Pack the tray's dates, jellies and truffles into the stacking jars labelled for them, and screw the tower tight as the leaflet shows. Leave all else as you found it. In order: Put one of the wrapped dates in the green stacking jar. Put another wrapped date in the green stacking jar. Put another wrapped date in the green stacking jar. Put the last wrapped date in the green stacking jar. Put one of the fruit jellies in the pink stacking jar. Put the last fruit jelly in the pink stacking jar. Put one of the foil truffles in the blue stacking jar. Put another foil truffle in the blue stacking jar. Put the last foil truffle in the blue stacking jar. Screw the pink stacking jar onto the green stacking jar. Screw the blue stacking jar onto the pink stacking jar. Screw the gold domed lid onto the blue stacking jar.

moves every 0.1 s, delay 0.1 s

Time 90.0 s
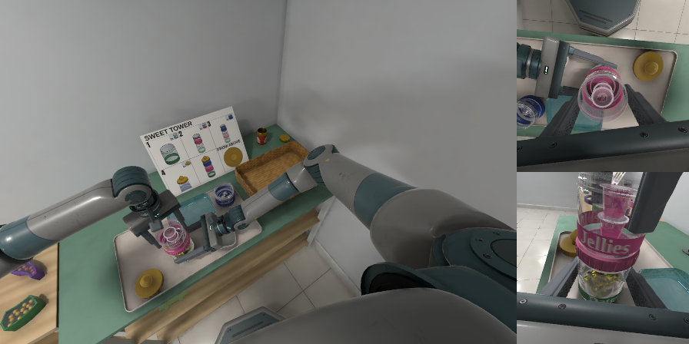C549 R427688315412537471469500595082e552609347 L432661317500600500417500444081e364597266

L500501498500569500500
L500501498500568501500
L500501498500568501500
L500501498500568501500e498481508
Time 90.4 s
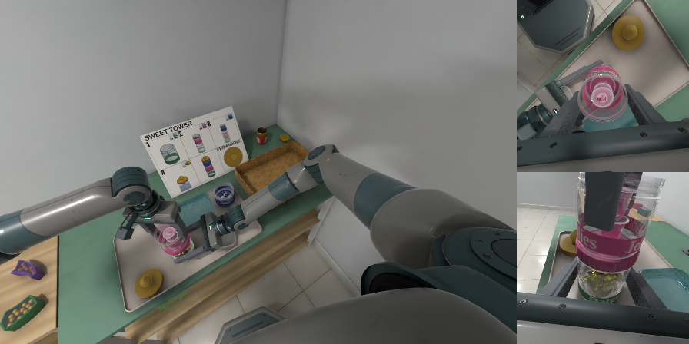C549 R427687315412537471469500595082e552609347 L432661317500600501402500522081e362592268

L500501498500569501500
L499501499500569501500
L499501499500568501500
L499501499500568501500
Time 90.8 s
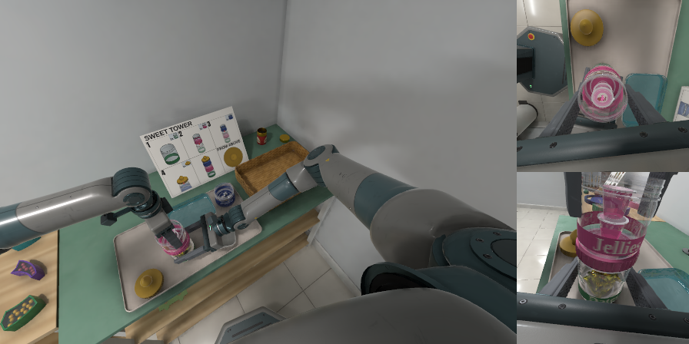C549 R427688315412537471469500595082e552609347 L432662317501600501450500587081e361586270

L499501499500568501500
L499501499500568501500
L499501499500568501500e501484508
L499501499500567501500
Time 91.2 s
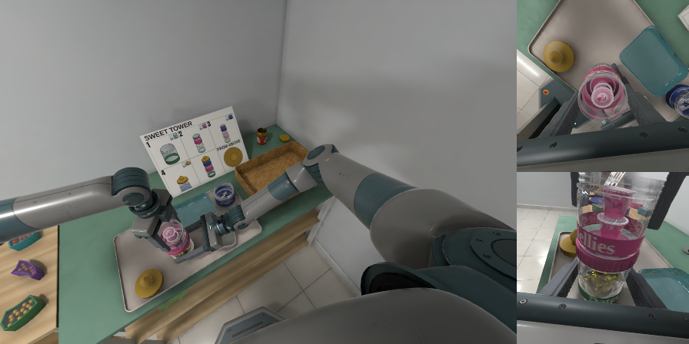C549 R427688315412537471469500595082e552609347 L432662317501600500519500598081e361582271

L499501499500558501500
L499501499501547501500
L499501499501533501500
L499501500501524501500
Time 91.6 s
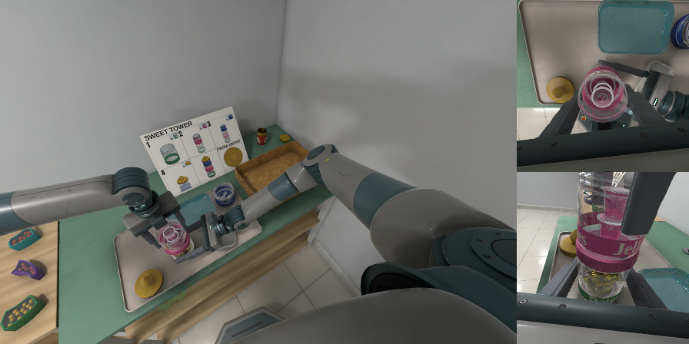C549 R427688315412537471469500595082e552609347 L432662316501600500582499557081e360577273

L499501500500519501500
L499501500500517502500
L499501500500517502500
L499501500501516501500
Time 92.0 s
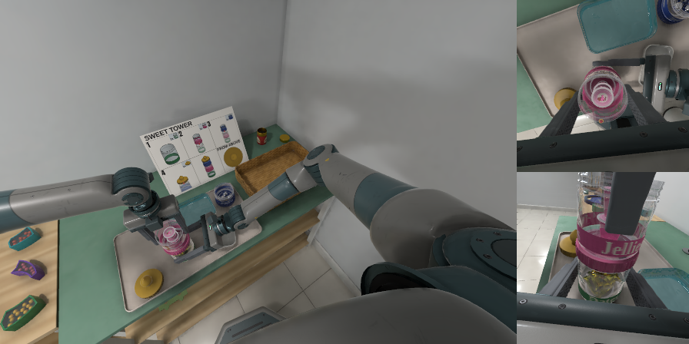C549 R427688315412537471469500595082e552610347 L432662316501600500593499537081e361575274

L499501500501517501500
L499501500501517501500e502494504
L500501500500515501500
L500501500500511501500
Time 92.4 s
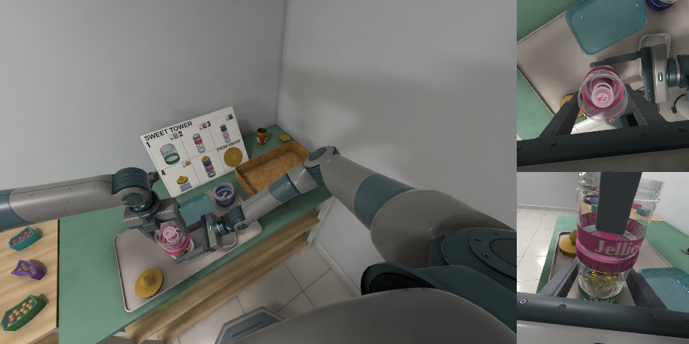C549 R427688315411537472470500595082e553611346 L432662316501600500598499519081e361574274

L500501500501509501500
R501499499500500500500 L501499499500499500500
hold
hold
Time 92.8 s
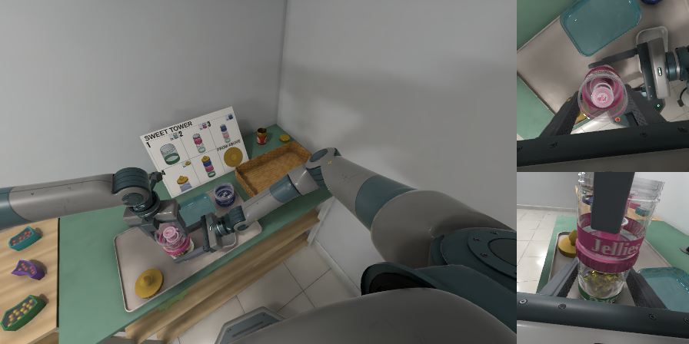C549 R427688315411537472470501596082e553611346 L432662316501600500599499514081e361573275

hold
hold
L500499499500498500527
hold
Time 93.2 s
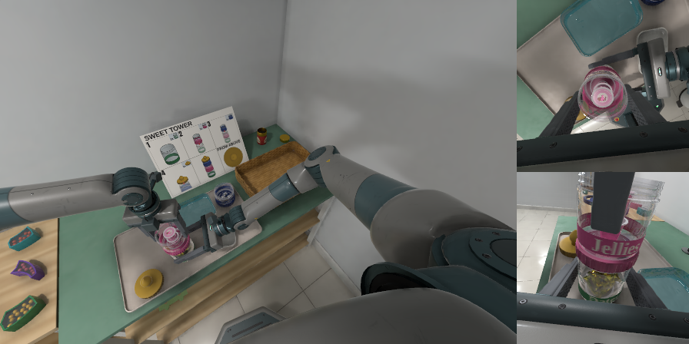C549 R427688315412537471469501595082e553610346 L432662316501600500599499515081e361573274

R500499500
hold
L501495500
L501480500
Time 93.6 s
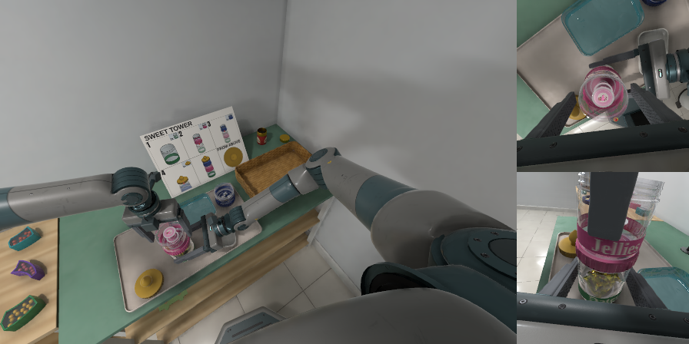C549 R427688315411537472470501596082e553611346 L432662316501600499599499517108e361573274

L502461501500499500500
L505445505500495500500
L509441512500488500500
L516453525500476501500
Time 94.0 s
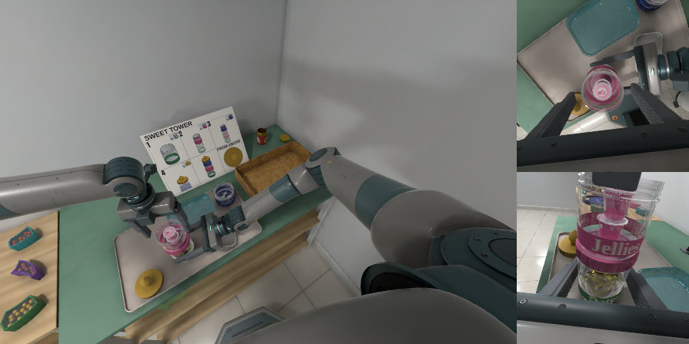C549 R427688315411537472470501596082e553611346 L433649317502600500598498520108e360565275

L522470537500465501500e524485531
L526491545500458500500e533497537
L528505547500456500500
L528515547500456500500
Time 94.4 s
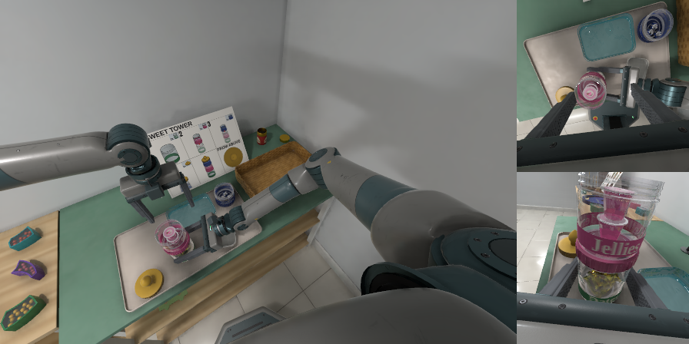C549 R427688315411537472470501596082e553611346 L440640330501600500582499558108e369562286

L528518547501456500500
L527519547501456500500
L526521546501456501500
L525524544501455501500
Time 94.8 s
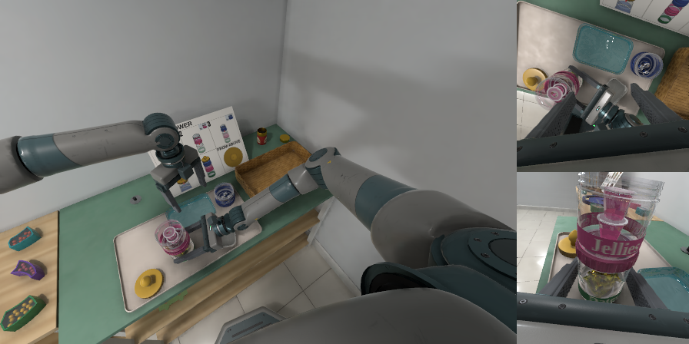C549 R427688315411537472470501596082e553611345 L448645345501600500547500588108e379566295

L524528541501455501500e543522524
L523532539501455500500e541522520
L521536536501456500500
L519540533501456500500
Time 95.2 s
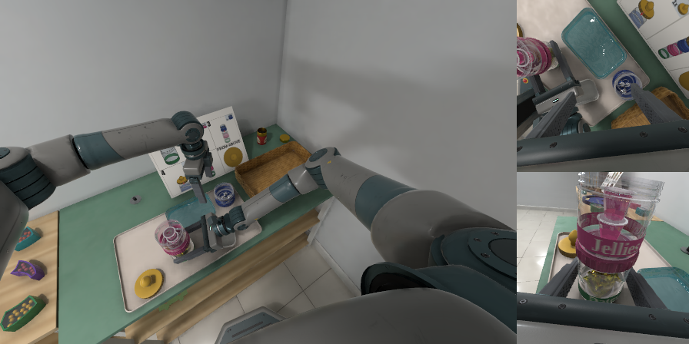C549 R427688315411537472470501596082e553611345 L457655361500600499488501599108e397575305

L517543530501457501500
L514541526502460501500
L512537522502466501500
L509528516502474500500
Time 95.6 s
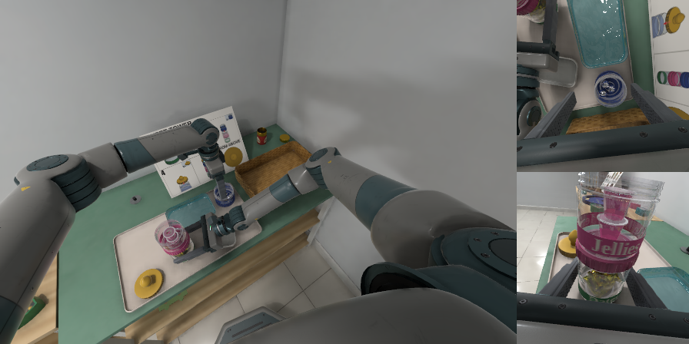C549 R427687315411537472470501596082e553611345 L463669372500600499441501581108e411585308

L506519511501482500500
L503510505501490500500
hold
hold
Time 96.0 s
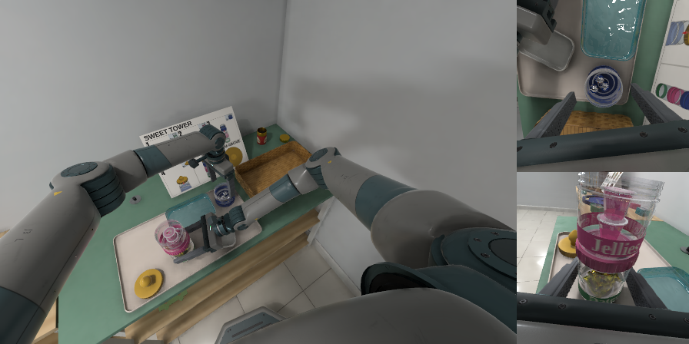C549 R427687315411537472470501596082e553611345 L465676376500600500426500567108e416588309

hold
hold
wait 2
R499499498 L498499498
hold
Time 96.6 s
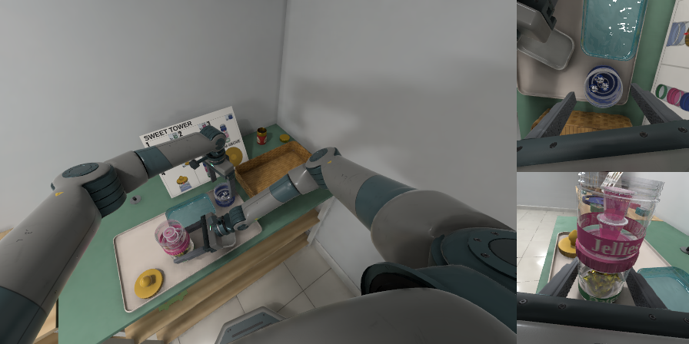C549 R427687315411537472470501596082e553611345 L465676376500600500425500567108e416588309

hold
hold
L500509499
L501519500
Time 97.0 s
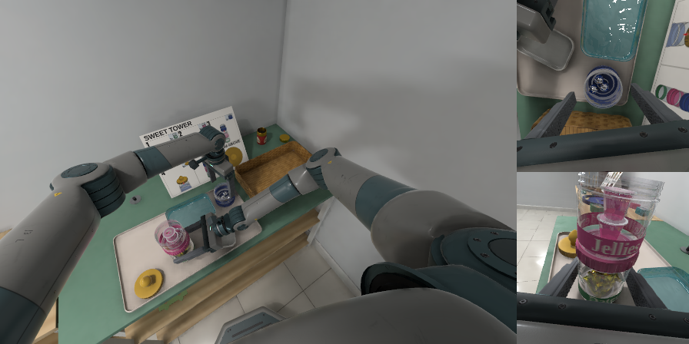C549 R427688315411537472471501596082e553611345 L465676376500600500426500567108e416588308

L501527500
L500526500e515512500
L499522499
L499516499
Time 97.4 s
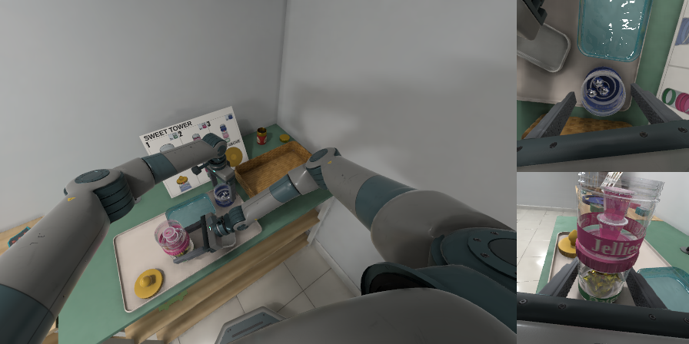C549 R427688315411537472471501596082e553611345 L465685376500600500426500567108e419593308

L500509498
L500504498500500500460
L500500498500500500460
L500499499500500500460
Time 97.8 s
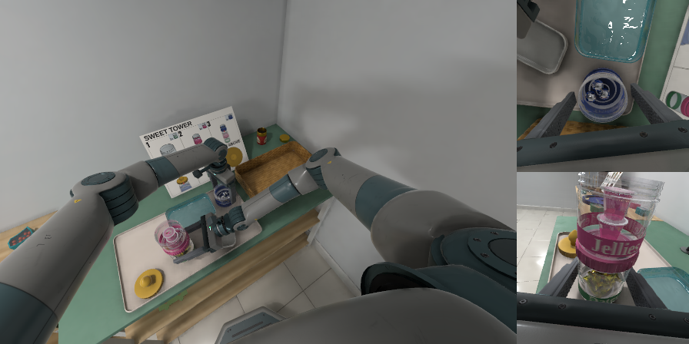C549 R427688315411537472471501596082e553611345 L465689376500600500426500567082e421595308

L500499499501500500460
L500496499500500500490
L500481498500500500490
L499463497500499500490
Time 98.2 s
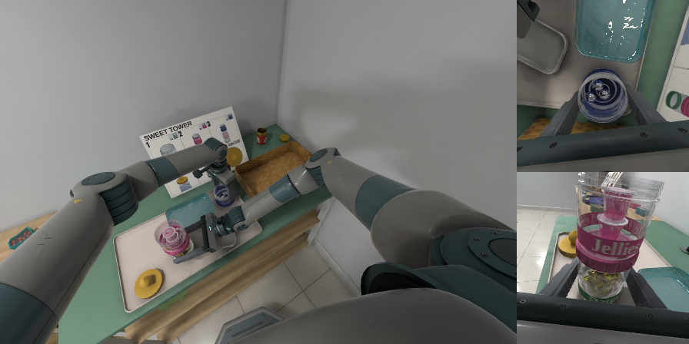C549 R427688315411537472470501596082e553611345 L465689376500600500426500567081e421595308

L497445494501495500500
L493436488500491500500e470469501
L489435480499484499500e464467498
L484438472499477499500
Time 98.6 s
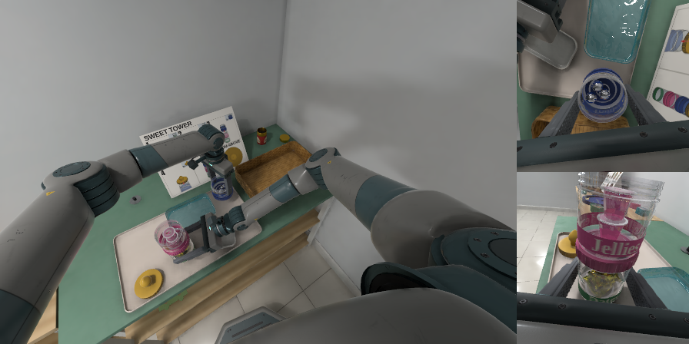C549 R427688315411537472470501596082e553611345 L463668373500600501420499559081e410584308

L479445463499469499500
L476451456499463500500
L473460451499458500500
L473467449498456500500e455490475
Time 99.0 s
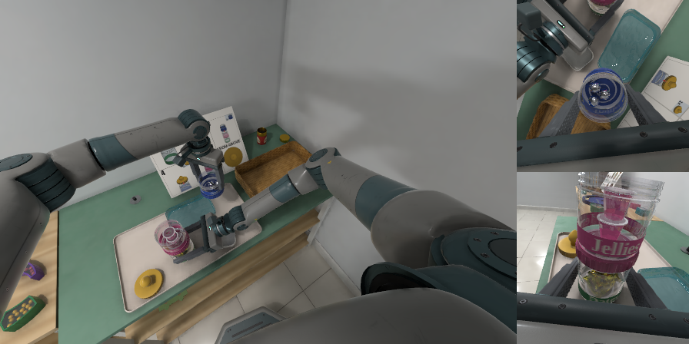C549 R427688315411537472470501596082e553611345 L456650360500600502403499523081e393576302

L472473448498455499500e456491473
L472476448498456499500
L471480448499456500500
L472484447499456500500
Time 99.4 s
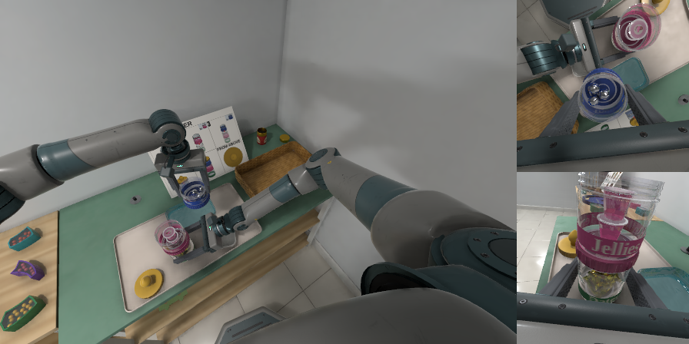C549 R427688315411537472471501596082e553611345 L447643345500600501403500477081e381574295

L472490448499455500500
L472495448499456499500
L474501452499459499500
L477505457499464500500
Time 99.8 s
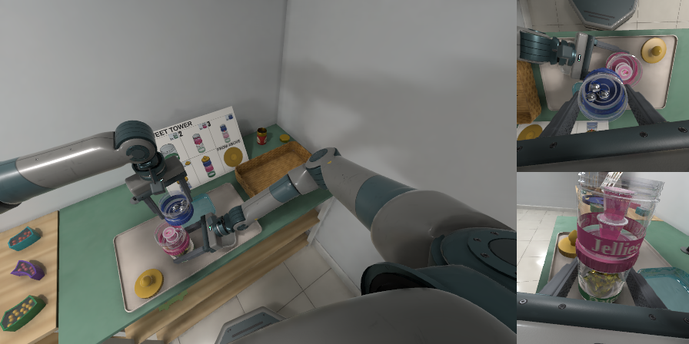C549 R427688315411537472471501596082e553611345 L438639327500600501428501431081e368575283

L483506467498473500500
L489505478499481500500
L495503488499489500500
hold
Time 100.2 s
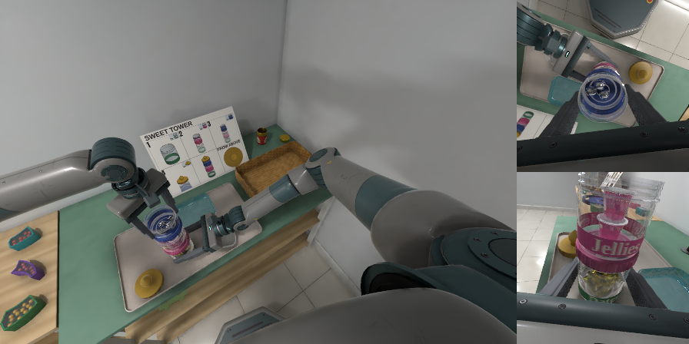C549 R427688315411537472471501596082e554611346 L432642317500600500453500412081e361578272

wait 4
R501499499
L502499499
hold
R502499499
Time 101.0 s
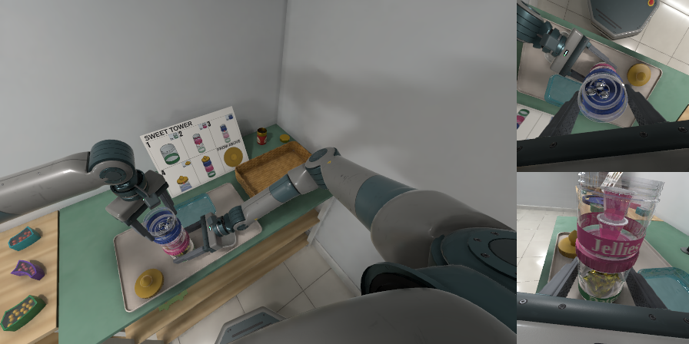C549 R427688315411537472470501596082e553611346 L432642316500600500455500411081e360578272

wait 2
R501499499
L500500500
L500501500
L500503500
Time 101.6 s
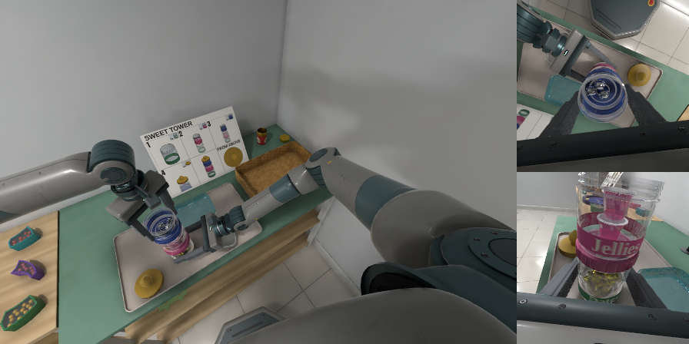C549 R427688315411537472470501596082e554611346 L432642316500600500455500411081e360578272

L501504499
L501505499
L501506499
L501506499e500500500
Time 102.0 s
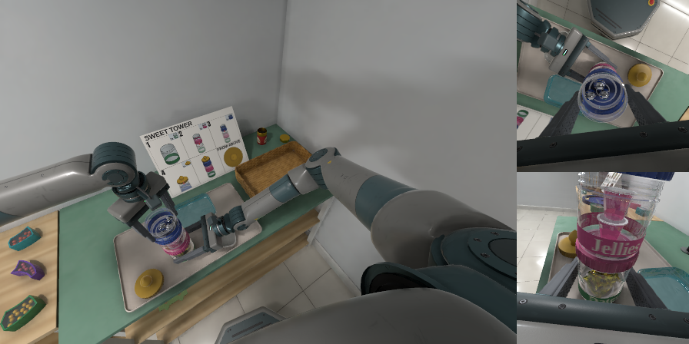C549 R427688315411537472470501596082e554611346 L432644316500600500455500411081e360579271

L501505499
L501505499
L501504499
hold
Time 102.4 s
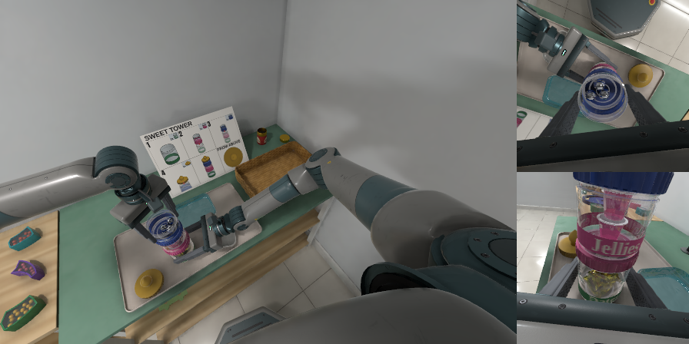C549 R427688315411537472470500596082e553611345 L432646316500600500455500411081e360580271

R501499499500500500500 L501499499
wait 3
L500499499
hold
L500499499500501500500
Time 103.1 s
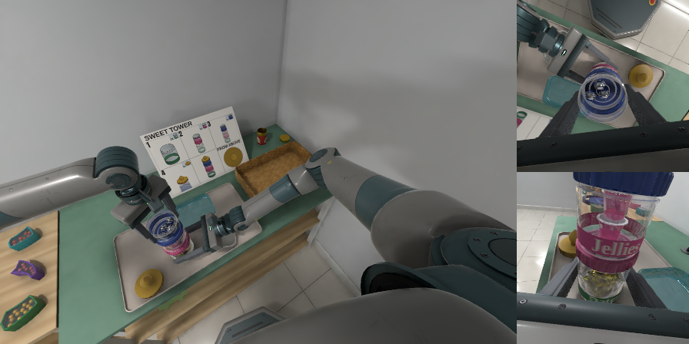C549 R427688315411537472470500596082e553611346 L432646316500600500455500411081e360580271

L500500499500510500500
L501500499500523500500
L501501499500540501500
L501501499500554501500
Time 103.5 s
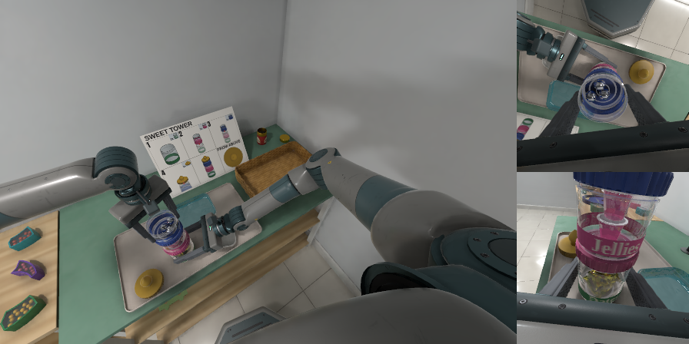C549 R427688315411537472470500596082e554611346 L432646316500600500442500419081e360579271

L500501499500564501500
L500501499500568500500e499487503
L500501499500568500500
L500501499500568501500
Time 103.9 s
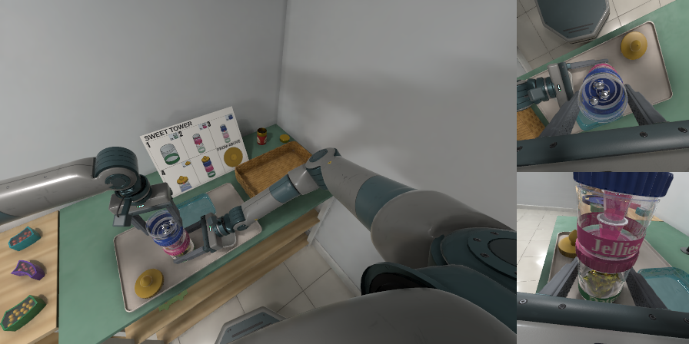C549 R427688315411537472470500596082e553611346 L432646317501600500400501490081e359575272

L500501499500568501500
L500501499500569501500
L500501499500568501500
L500501499500568501500e500487504
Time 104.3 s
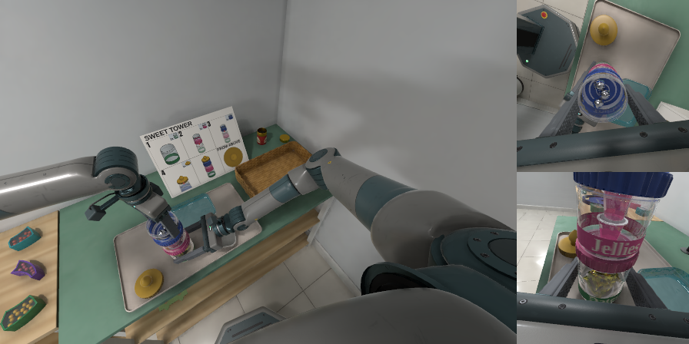C549 R427688315411537472470500596082e553611346 L432647317501600500425501566081e359572273

L500501499500568501500
L500501499501569501500
L500501499501569501500
L500501499501568501500
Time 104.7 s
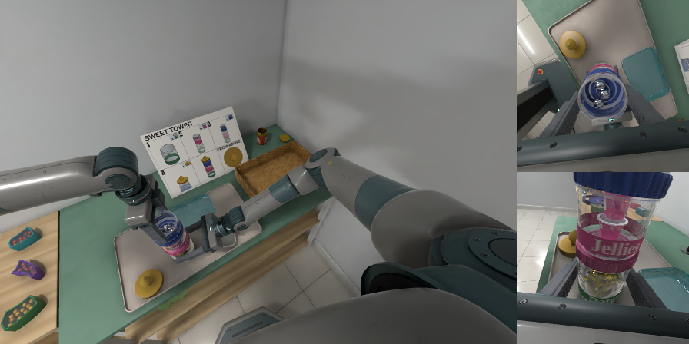C549 R427688315411537473470500596082e553611345 L432647316501600500497500600081e359568273

L499501500501568501500
L499501500501568501500e502490504
L500501500501568501500
L500501500501567501500
